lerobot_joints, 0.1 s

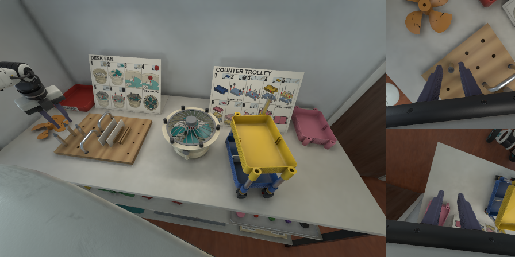R joints 119 36 -117 43 -68 101 159, 577 -407 385, 0 0 -100, -42 91 0, 32. L joints 72 84 -88 51 -88 69 -136, 347 767 116, 5 17 -98, 96 -26 0, 38. Torso joints 371. Base. Head 23 48. Camera 142 31 599, 62 26 -74, 39 -92 0
{"right_j1.pos": 119.2, "right_j2.pos": 35.6, "right_j3.pos": -116.6, "right_j4.pos": 42.5, "right_j5.pos": -67.9, "right_j6.pos": 101.4, "right_j7.pos": 159.0, "right_grip.pos": 25, "left_j1.pos": 71.6, "left_j2.pos": 83.5, "left_j3.pos": -88.0, "left_j4.pos": 51.3, "left_j5.pos": -88.5, "left_j6.pos": 68.7, "left_j7.pos": -136.4, "left_grip.pos": 30, "t1.pos": 371.4, "forward.pos": 0.0, "left.pos": 0.0, "turn_left.pos": 0.0, "pan.pos": 23.0, "tilt.pos": 47.9}

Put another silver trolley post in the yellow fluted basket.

{"right_j1.pos": 119.2, "right_j2.pos": 35.6, "right_j3.pos": -116.6, "right_j4.pos": 42.5, "right_j5.pos": -67.9, "right_j6.pos": 101.4, "right_j7.pos": 159.0, "right_grip.pos": 25, "left_j1.pos": 67.6, "left_j2.pos": 81.6, "left_j3.pos": -89.2, "left_j4.pos": 48.9, "left_j5.pos": -85.3, "left_j6.pos": 64.3, "left_j7.pos": -137.1, "left_grip.pos": 30, "t1.pos": 371.4, "forward.pos": 0.1, "left.pos": 0.0, "turn_left.pos": 0.0, "pan.pos": 22.9, "tilt.pos": 48.0}
